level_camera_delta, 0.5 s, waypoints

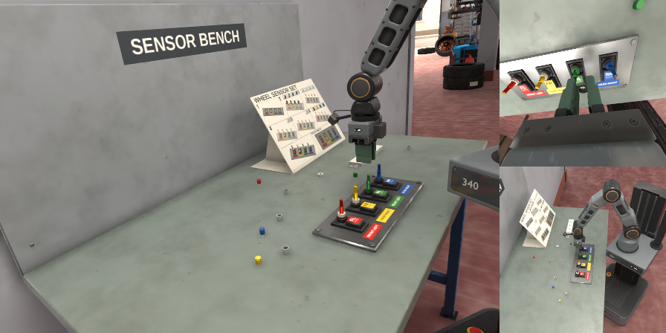R 272 318 838, 0 100 0, 64 0 77, 17. Base. Camera 435, -4 34 94, 99 13 0

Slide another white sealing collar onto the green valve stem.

R497521476500501501484 B500500500
